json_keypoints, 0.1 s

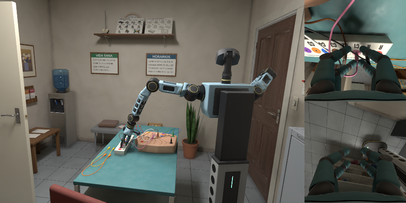R 371 -326 190, -2 -9 -100, -100 0 2, 24, tips 18 -20 131, 19 20 131, -19 20 131, -19 -20 131. L 241 695 72, 14 31 -94, -97 25 -6, 18, tips 19 17 131, 19 -17 131, -19 -2 126, -19 15 130. Base. Camera -1241 672 693, 97 -12 -19, -12 -99 2
{"right": {"points": [372.7, -314.4, 309.4, 392.6, -325.8, 189.6, 349.0, -325.6, 190.3], "thumb": [18.3, -19.6, 131.0], "index": [18.6, 20.1, 131.2], "middle": [-18.6, 20.1, 131.3], "ring": [-18.6, -19.6, 131.1]}, "left": {"points": [224.1, 658.1, 184.9, 222.9, 699.4, 70.7, 259.4, 690.0, 73.1], "thumb": [19.0, 17.2, 130.8], "index": [18.6, -16.7, 130.9], "middle": [-18.6, -2.3, 126.5], "ring": [-18.6, 15.0, 130.4]}, "base": [0.0, 0.0, 0.000]}

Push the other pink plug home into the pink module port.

{"right": {"points": [374.2, -310.8, 310.3, 393.7, -322.6, 190.5, 350.5, -322.4, 191.2], "index": [18.6, 19.9, 130.8], "middle": [-18.6, 20.3, 131.1], "ring": [-18.6, -19.5, 131.2]}, "left": {"points": [223.6, 662.4, 171.8, 221.7, 700.1, 56.4, 258.0, 690.8, 58.9], "index": [18.6, -16.6, 130.9], "middle": [-18.6, -2.7, 127.8], "ring": [-18.6, 7.5, 129.2]}, "base": [0.1, 0.0, 0.000]}
